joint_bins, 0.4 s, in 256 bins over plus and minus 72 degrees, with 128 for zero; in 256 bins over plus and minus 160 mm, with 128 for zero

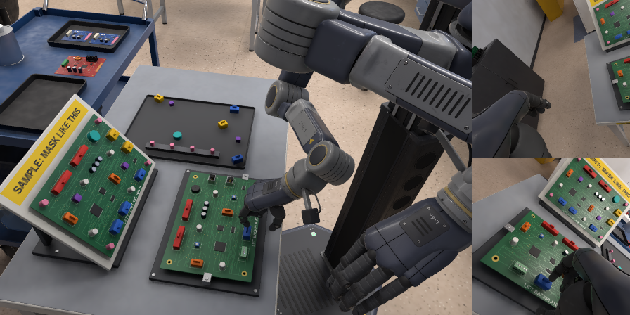R joints -39 32 -40 75 -17 -108 97, 364 118 69, 0 0 -100, 88 -48 0, 26, tips 15 18 124, 15 75 125, 6 44 74, -10 40 66, -22 39 59. L joints -10 104 84 127 -72 -102 -114, 328 383 307, 0 0 -100, -100 0 0, 96, tips 15 12 123, 21 -106 124, 4 -106 125, -13 -107 122, -28 -104 102. Torso joints 708. Base. Camera 596 540 751, -26 -66 -70, -94 33 4

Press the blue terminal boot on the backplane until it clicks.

127 126 128 123 128 133 131 69 128 128 128 128 128 128 128 128 128 128 128 128 128 128 128 128 128 128 128 128 128 128 255 128 128 128 128 128 128 128 128 128 128 128 128 128 128 128 128 128 128 128
